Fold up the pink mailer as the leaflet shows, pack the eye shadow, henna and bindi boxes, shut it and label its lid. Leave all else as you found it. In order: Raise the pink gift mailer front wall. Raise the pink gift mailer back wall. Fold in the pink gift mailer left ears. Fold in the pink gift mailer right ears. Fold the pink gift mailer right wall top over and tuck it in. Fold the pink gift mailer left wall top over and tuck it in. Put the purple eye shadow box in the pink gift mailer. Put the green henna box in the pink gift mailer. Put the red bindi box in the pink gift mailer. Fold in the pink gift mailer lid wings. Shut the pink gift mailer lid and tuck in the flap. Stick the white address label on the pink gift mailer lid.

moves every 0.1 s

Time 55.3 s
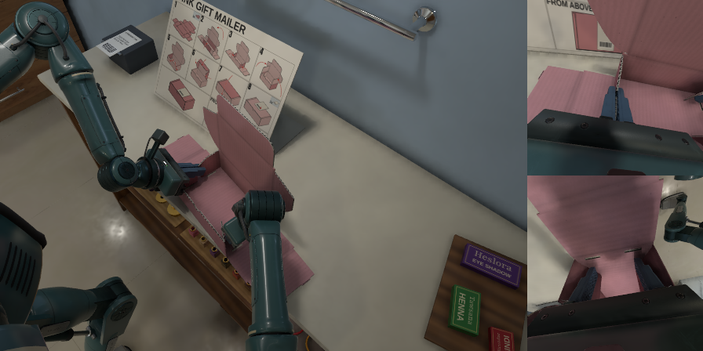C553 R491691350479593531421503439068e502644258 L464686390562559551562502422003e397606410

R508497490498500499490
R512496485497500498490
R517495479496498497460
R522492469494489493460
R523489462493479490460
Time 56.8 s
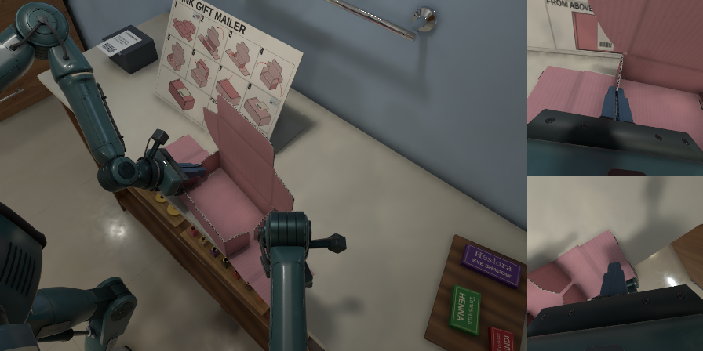C553 R515684319506600507540504408000e504631241 L464686390562559551562502422003e397606410

R515515483499476494500
R513519485499486496500
R508513491500494498500
hold
hold
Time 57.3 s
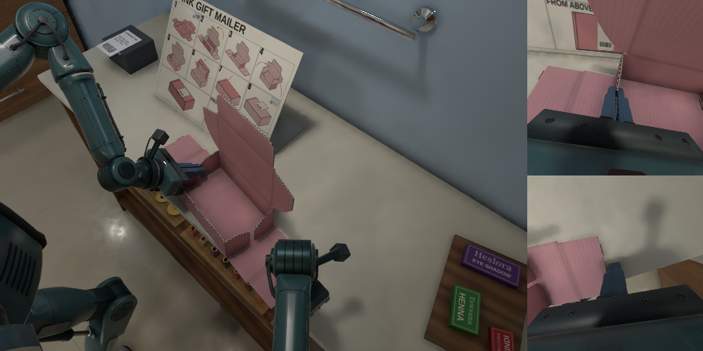C553 R520691312511599509561500421000e502631234 L464686390562559551562502422003e397606410

R500500500
R500501500
R500506500
R500511499500499500500
R499510500
R499507502
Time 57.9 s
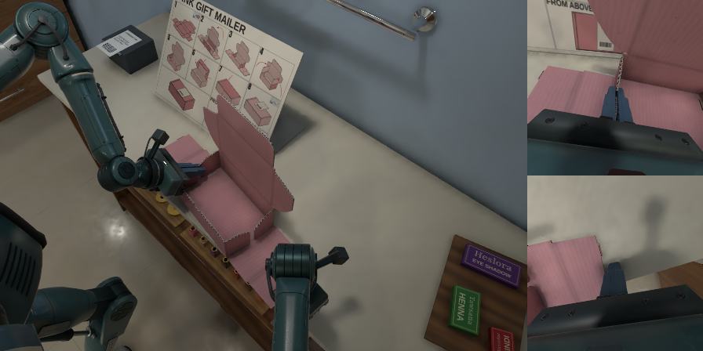C553 R520694312511599509562500422000e502633234 L464686390562559551562502422003e397606410

R497504504
R495504507
R494504508
R494503508501500502500
R495498507505500505500
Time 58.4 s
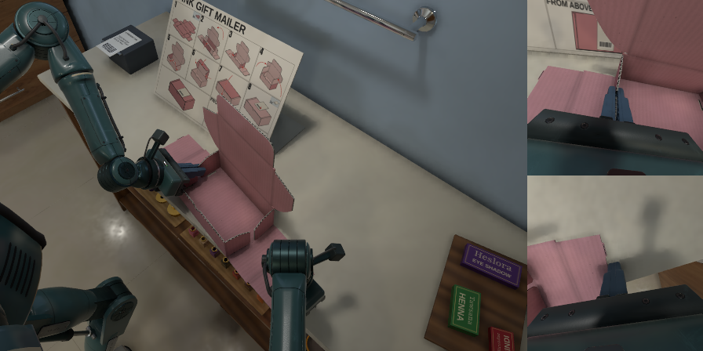C553 R519694314511599508562499421000e503633236 L464686390562559552562502422003e397606410

R496492505510500508500
R497487503513500510500
R496486503515499511500
R496485504515499512500
R495485505515500512500
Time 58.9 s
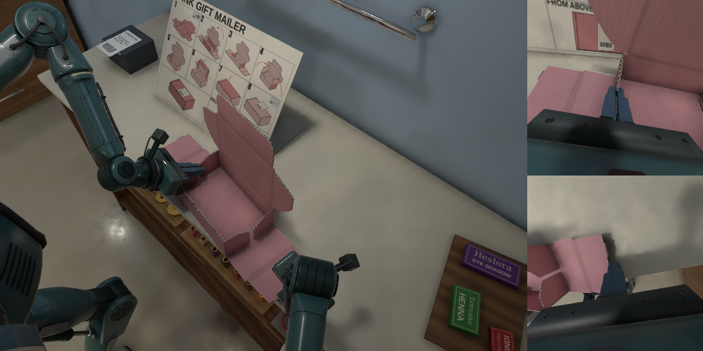C553 R518688315494595530560528425000e500632228 L464686390563559551562502422003e397606410

R495486506515500512500
R494489507515500512500
R492499509513500510500
R490507512509500507500
R488503515
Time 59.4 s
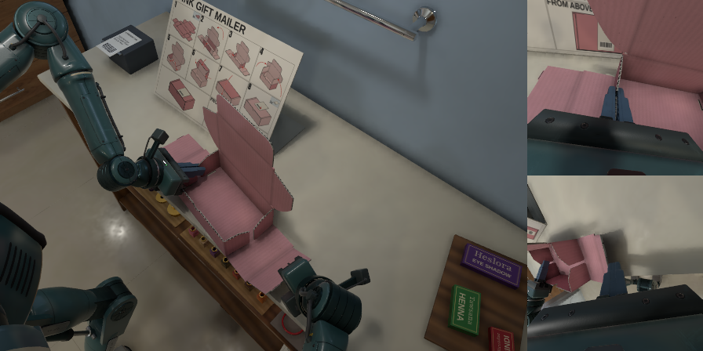C553 R515685319478583551552555434000e498634223 L464686390563559551562502422003e397606410

R488491516499500499500
R487474516493500494500e510488517
R485463519488499491500
R481464525486500489500
R477471530485500488500
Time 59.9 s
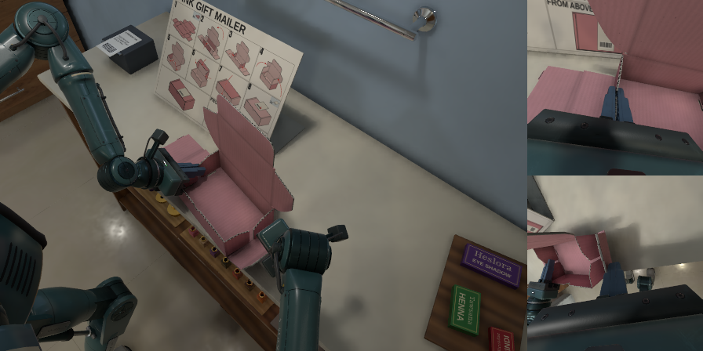C553 R507672329487591539557539427000e503629235 L464686390563559552562502422003e397606410

R473479535485500488500
R472486536486500489514
R479493527487500490500
R488498516489500491529
R493501509492500493500
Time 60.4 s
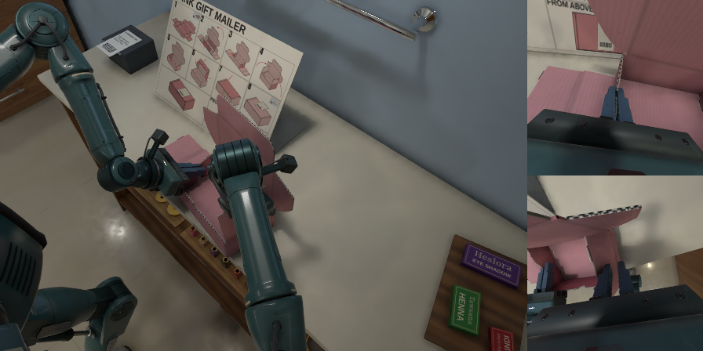C553 R495665344507599514562507422016e506622264 L464686390563559552562502422003e397606410

R496504506495500495527
R498506505498500496500
R499508505502500496523
R501509505506500494500
R504511504508500491520
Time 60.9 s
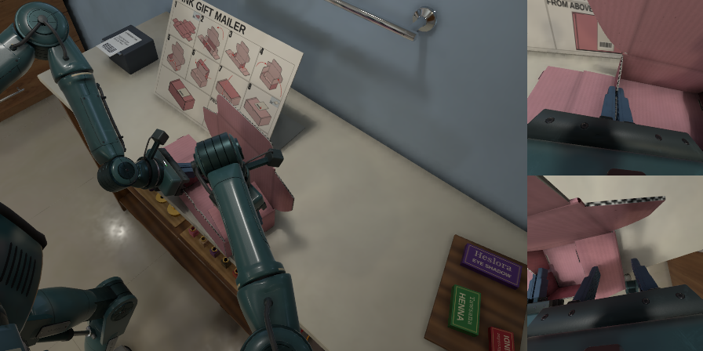C553 R494669347517598513562500421057e505622269 L464686390563559552562502422003e397606410

R506514504509500488500
R507517505511500487500
R508515505511500486500
R507512506511500486487
R504511509511500485500
